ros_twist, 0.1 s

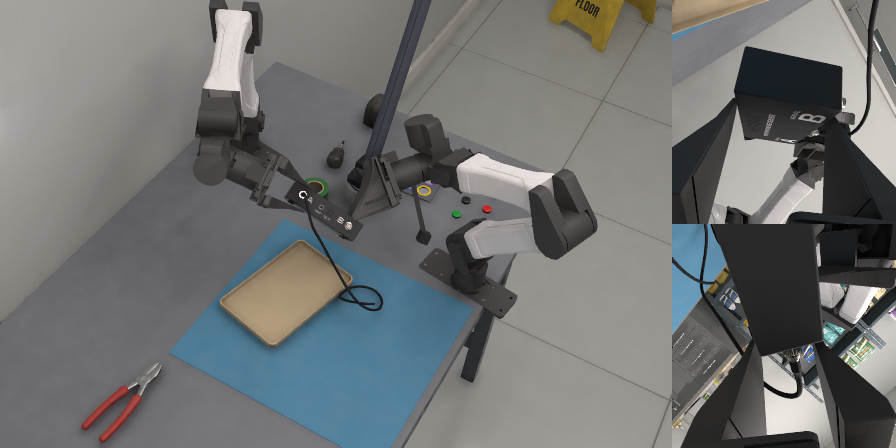R 260 28 209, -39 87 -31, -79 -14 60, 42. L 183 95 146, 82 -53 -21, 49 48 73, 74. Camera 1170 733 1395, -56 -38 -74, -62 79 6

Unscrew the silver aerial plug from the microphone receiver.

right_twist: {linear: {x: -0.026, y: -0.018, z: 0.044}, angular: {x: -0.88, y: -0.74, z: -1.10}}
right_gripper: {position: 0.042}
left_twist: {linear: {x: 0.000, y: 0.000, z: 0.000}, angular: {x: 0.00, y: 0.00, z: 0.00}}
left_gripper: {position: 0.069}
